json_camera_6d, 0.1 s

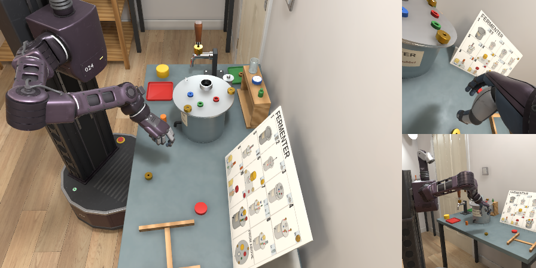R -129 19 1073, -1 64 77, 93 28 -23, 40, tips 12 13 104, 19 66 105, 5 65 105, -8 34 56, -18 33 50. Base. Camera 1722, 1 -65 -76
{"arm": {"position": [-0.129, 0.019, 1.073], "rotation": [0.362, -0.711, 0.603, 0.932, 0.284, -0.225], "gripper": 0.040, "thumb": [0.012, 0.013, 0.104], "index": [0.019, 0.066, 0.105], "middle": [0.005, 0.065, 0.105], "ring": [-0.008, 0.034, 0.056], "little": [-0.018, 0.033, 0.050]}, "base": [0.000, 0.000, 0.000]}

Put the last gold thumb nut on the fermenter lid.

{"arm": {"position": [-0.156, 0.063, 1.076], "rotation": [0.195, -0.749, 0.633, 0.981, 0.151, -0.123], "gripper": 0.040, "thumb": [0.012, 0.013, 0.104], "index": [0.019, 0.066, 0.105], "middle": [0.005, 0.065, 0.105], "ring": [-0.009, 0.034, 0.055], "little": [-0.017, 0.033, 0.049]}, "base": [0.000, 0.000, 0.000]}
